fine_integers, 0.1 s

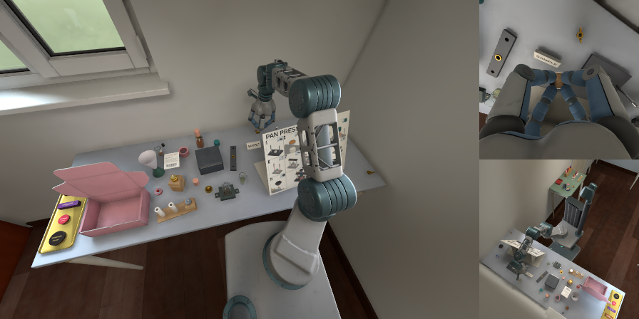R 649 -15 943, 0 0 -100, -19 -98 0, 17, tips 0 -19 156, 18 0 155, 0 16 155, -18 0 155. Base. Head -6 54. Camera 13 156 1555, 58 -6 -81, -10 -100 0
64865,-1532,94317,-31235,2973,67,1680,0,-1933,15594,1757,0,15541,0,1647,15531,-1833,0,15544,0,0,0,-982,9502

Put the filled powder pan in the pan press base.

66139,-6365,95713,-31025,4671,-25,220,0,-1532,15454,1124,0,15228,0,1043,15223,-1200,0,15240,-20,0,-4,-982,9499
